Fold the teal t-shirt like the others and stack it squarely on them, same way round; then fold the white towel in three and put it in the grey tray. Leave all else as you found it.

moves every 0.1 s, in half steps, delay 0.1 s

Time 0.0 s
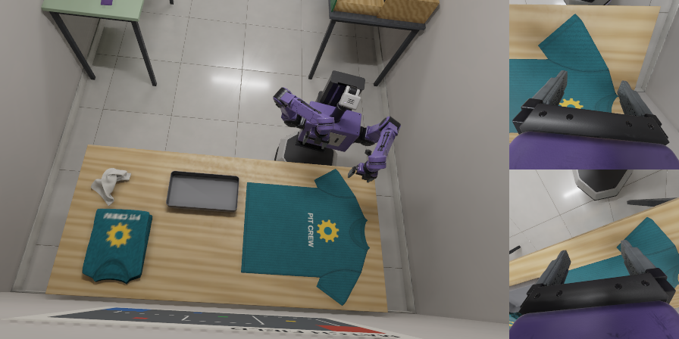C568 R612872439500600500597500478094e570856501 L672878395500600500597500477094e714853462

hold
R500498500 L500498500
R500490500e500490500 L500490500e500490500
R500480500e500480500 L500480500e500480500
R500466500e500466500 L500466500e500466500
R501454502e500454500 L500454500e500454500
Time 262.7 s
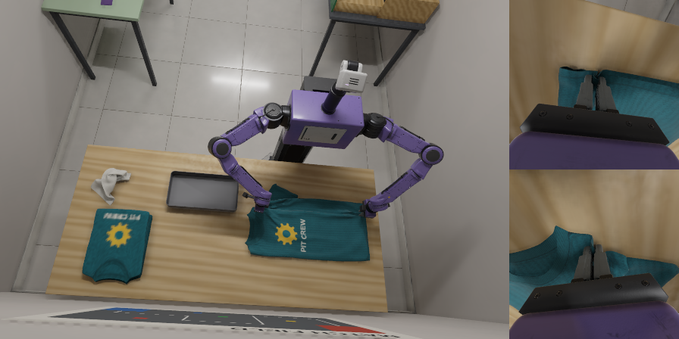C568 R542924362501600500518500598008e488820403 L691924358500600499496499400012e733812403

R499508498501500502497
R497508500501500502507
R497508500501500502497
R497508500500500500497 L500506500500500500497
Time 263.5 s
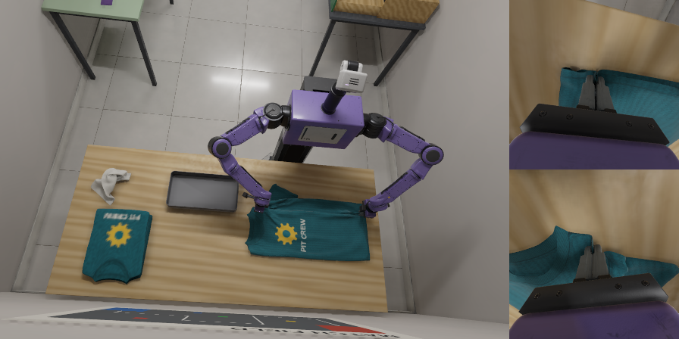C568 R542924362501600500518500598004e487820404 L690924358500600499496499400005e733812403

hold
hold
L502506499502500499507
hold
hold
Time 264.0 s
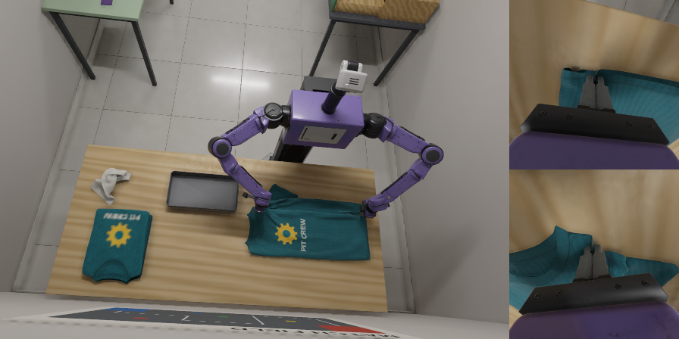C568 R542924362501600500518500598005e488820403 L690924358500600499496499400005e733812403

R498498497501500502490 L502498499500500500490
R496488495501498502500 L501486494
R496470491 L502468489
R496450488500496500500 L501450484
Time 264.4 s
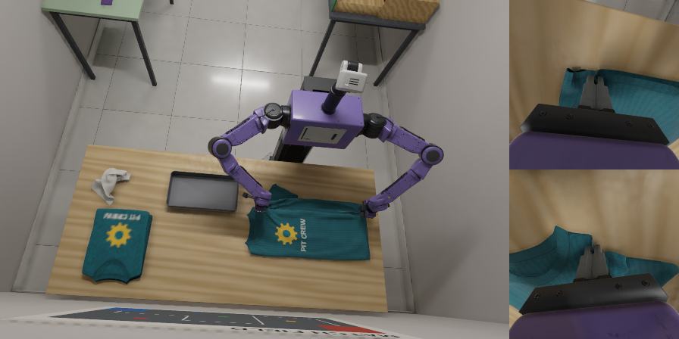C568 R542923362501600500518500598004e488820403 L691923358500600500496500400004e733812403

R497434482498494501500e486478518 L502434479
R496424478500492500500 L502424476
R494420472500492500500 L502420469
R492420469500492500500 L501420464
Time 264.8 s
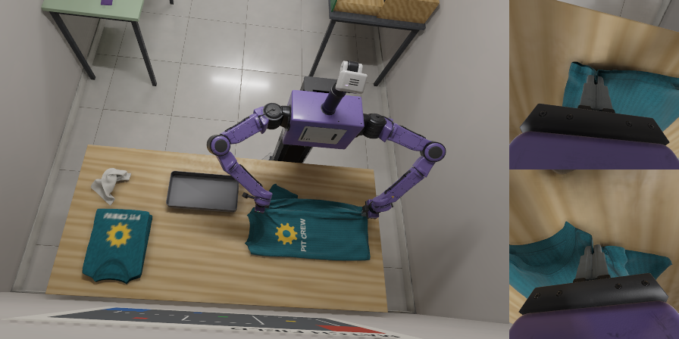C568 R541915360500600500515500599004e486817406 L691915355500600499496499400004e735810406

R494420465500492500500 L502422462
R493424463 L502424459
R492424459500494500500 L503424456
R491426454500494500500 L502424452
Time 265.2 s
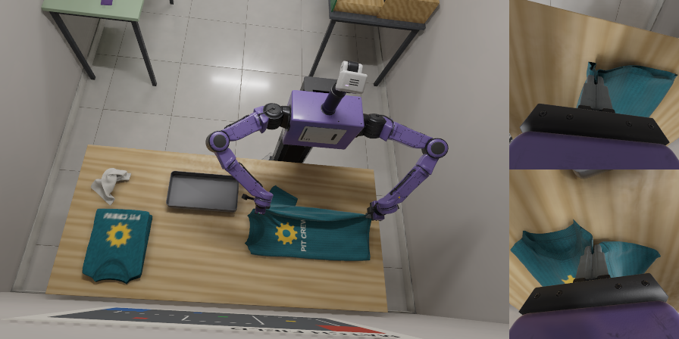C568 R540902354500600500511500599004e485812407 L691902349500600499496499400004e735806408

R492428449500494500500e509478491 L501426447e488476484
R493430446500494500500e512480486 L500430443e483476477
R495432442500494500500e516480481 L501432440e480476473
R494434440500494500500e518478477 L501434437e476472470
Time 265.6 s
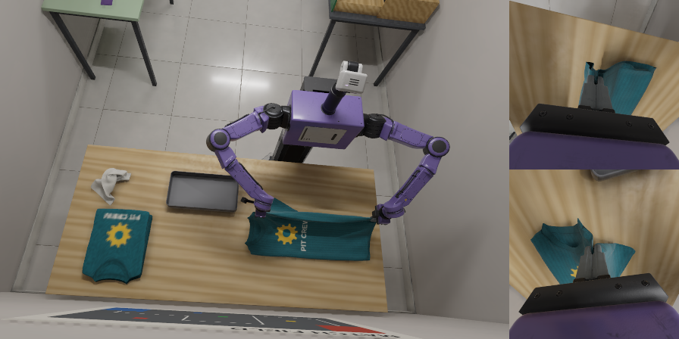C568 R539892348501600500509500600004e486808406 L691892343500600499496499400004e733802406

R494436438500494500500e521478475 L500436436e474472467
R493440436e524478472 L502440434
R493442436498496501500e526480471 L500444433
R493446433e528484470 L499446431
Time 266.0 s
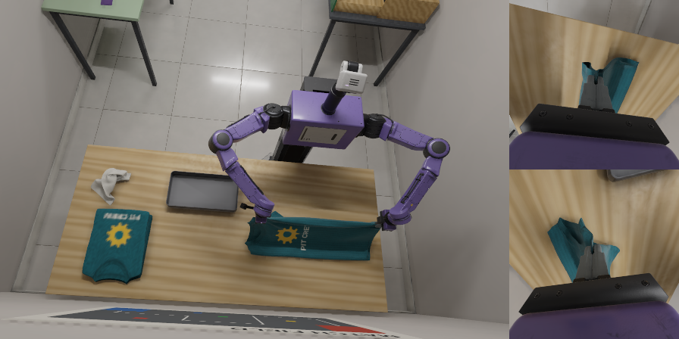C568 R538882339501600500505500600004e489805402 L691882333500600500496500400004e730798401

R494448430 L500448428
R494452428 L499450427
R496452424 L499452424
R496456424 L499456424
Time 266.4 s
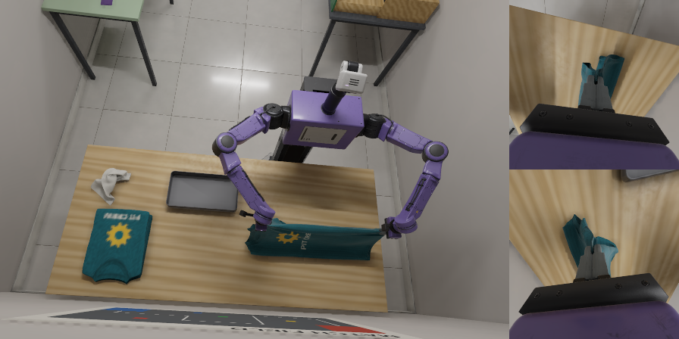C568 R537873327500600500504500600004e494802397 L691873321500600500496500400004e724795395

R499460427 L499460427
R498466432 L498466432
R497474445 L497474445
R498480460 L498480457
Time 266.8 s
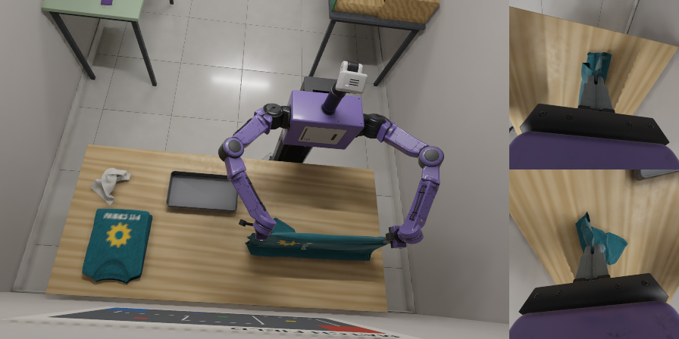C568 R537866315500600500504500600004e501800391 L691866309500600500496500400004e716793387

R498488474
L501494487
hold
hold
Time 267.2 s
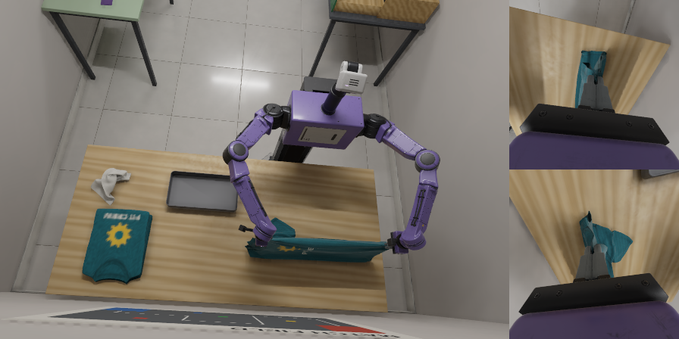C568 R536864310500600500504500600004e505800388 L691864304500600500496500400004e712793384

hold
hold
hold
hold
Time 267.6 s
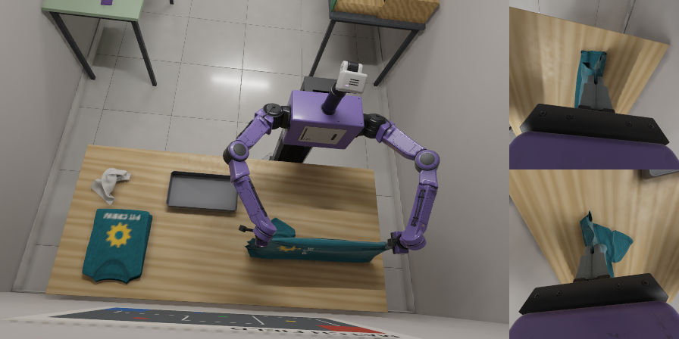C568 R536864310500600500504500600004e505800388 L691864304500600500496500400004e712793384

hold
hold
hold
hold
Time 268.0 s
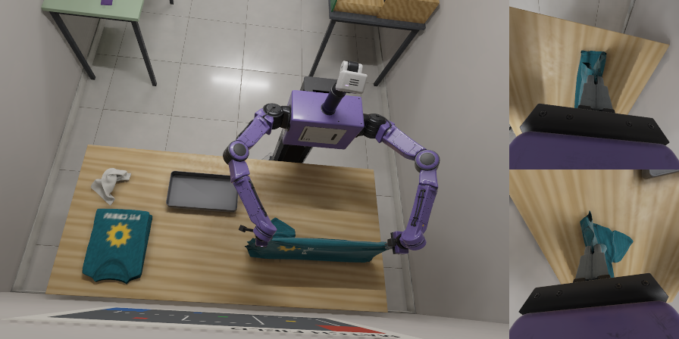C568 R536864310500600500504500600004e505800388 L691864304500600500496500400004e712793384

hold
hold
hold
hold
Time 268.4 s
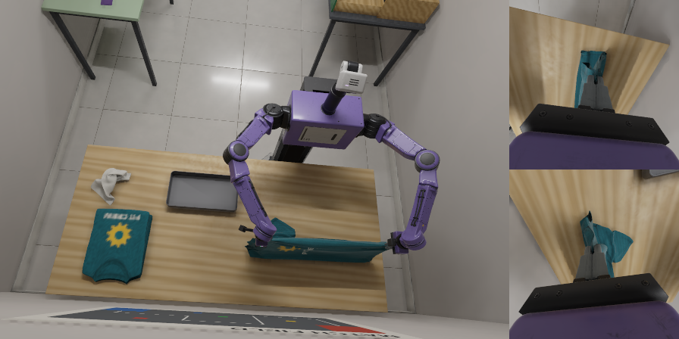C568 R536864310500600500504500600004e505800388 L691864304500600500496500400004e712793384

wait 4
R499504506 L501504504
R499510513e490510503 L501510512
R500520520 L503518520
R501528529 L501526529
R502536536 L502534536e529512519
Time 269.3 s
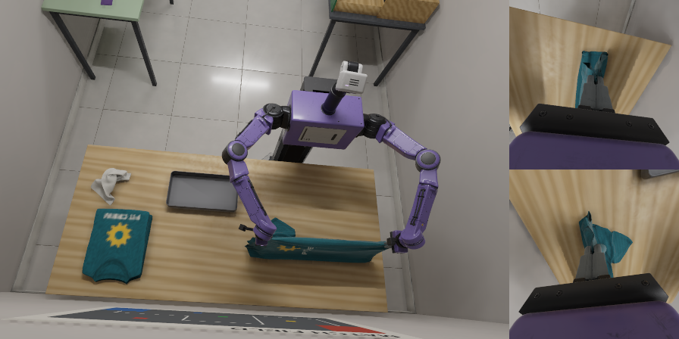C568 R536866312500600500504500600004e504801388 L691866306500600500496500400004e713793384

R501540542 L501540542
R500544544 L502546543
R501546546 L503546545
R501548546 L503548545
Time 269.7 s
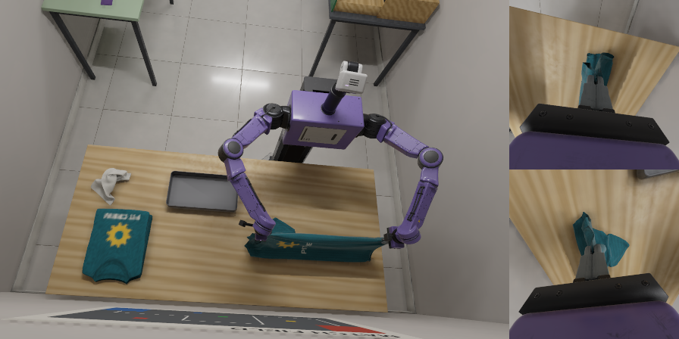C568 R536872318500600499504501600004e500802391 L691872312501600500496500400004e717795388

R501548546 L501548546
R501548546 L501548546
R501548546 L501548546
R503548545 L501548546
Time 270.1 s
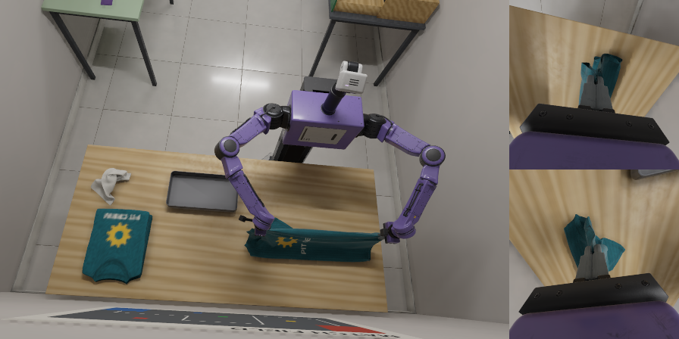C568 R537879324500600499504501600004e496804395 L691879318501600499496499400004e721796391

R501548546e480520517 L501548546
R501548546e482520516 L501548546
R501548546e480520520 L503548545
R501548546e481520519 L503548545
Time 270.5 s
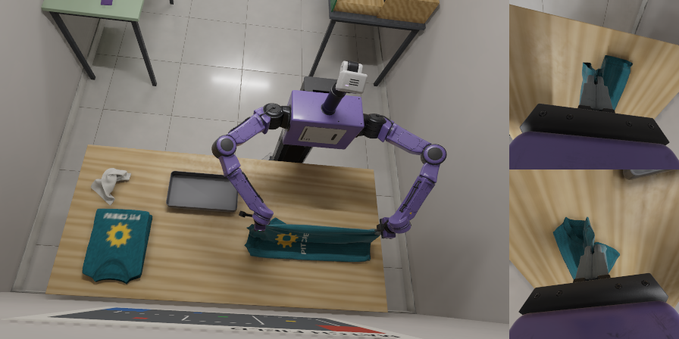C568 R537887332500600500504500600004e493806398 L692887325500600499496500400004e725798394

R500546544 L503548545
R500548544 L501548546e520520520
R500548544 L501548546e519522519
R501548546 L501546546e519524519
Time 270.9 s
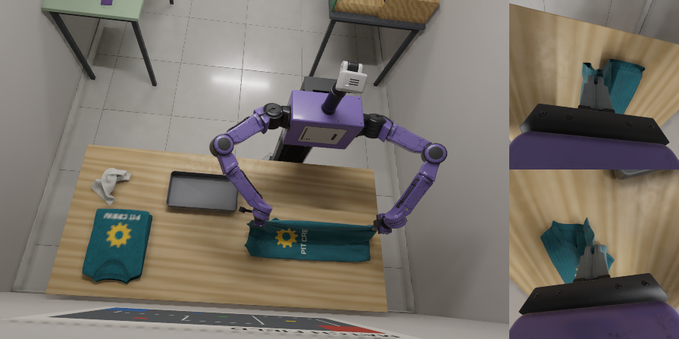C568 R537895338500600499504500600004e490809401 L692895332500600500496500400004e728801397

R501546546 L503546545
R501546546 L501548546
R501548546 L501548546
R501548546 L501548546
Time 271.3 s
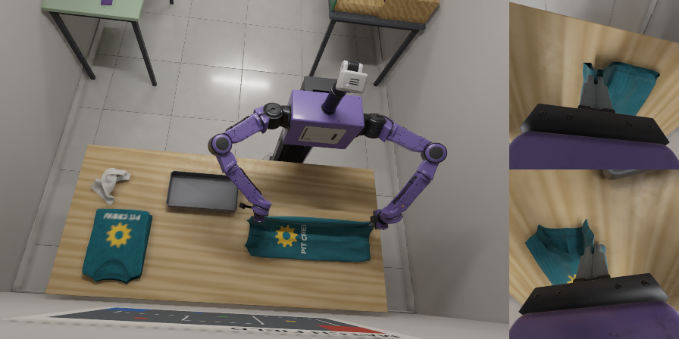C568 R538902345500600500504500600004e488811403 L692902339500600500496500400004e731804400

R501548546 L503548545
R501548546e489522513 L503548545
R501548546e492524516 L501548546
R501546546 L503546548
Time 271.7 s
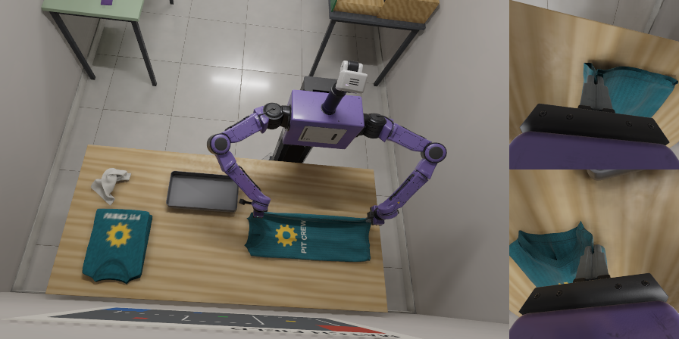C568 R538910352500600500504500600004e486814405 L693910346501600500496500400004e732807402

R503544548 L501544549
R502542550 L502542550
R501538552 L502538550
R502534550 L502534550
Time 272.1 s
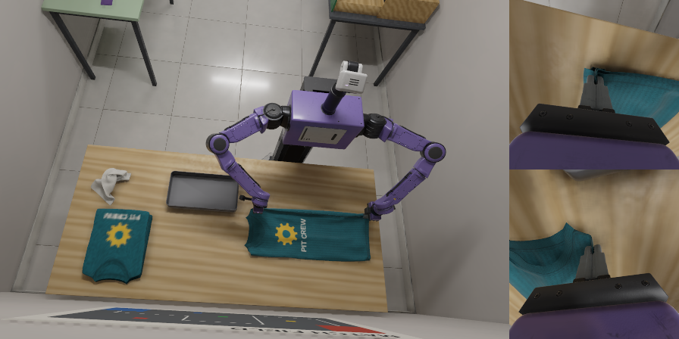C568 R538916360500600500504500600004e485817407 L693916353501600499496500400004e734809405

R501528546 L501528546
R502522540 L501522539
R501516532 L502516530
hold
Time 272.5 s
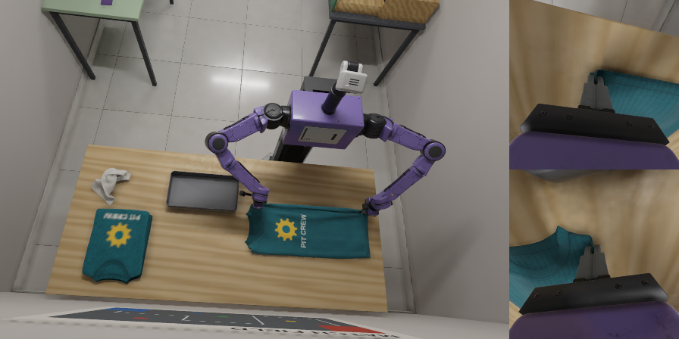C568 R539921367500600499504501600004e484819409 L693921360500600499496499400004e736811408

hold
hold
hold
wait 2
R500500500502500499540 L500500500500500500540
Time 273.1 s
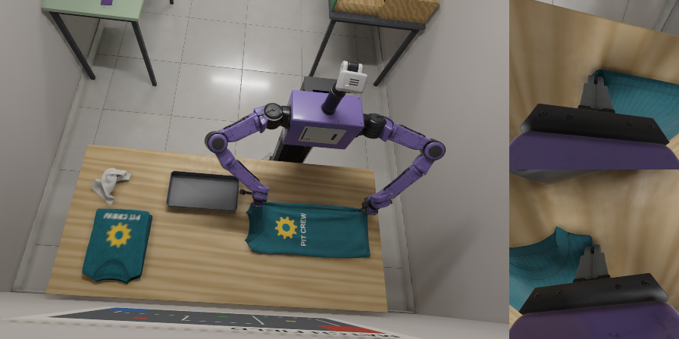C568 R539922368500600500504500600004e483819410 L693922362500600500496500400004e736812409

R500500500502500499540 L500500500500500500540
R500500500500500500540 L500500500500500500535
R500500500500500500514
hold
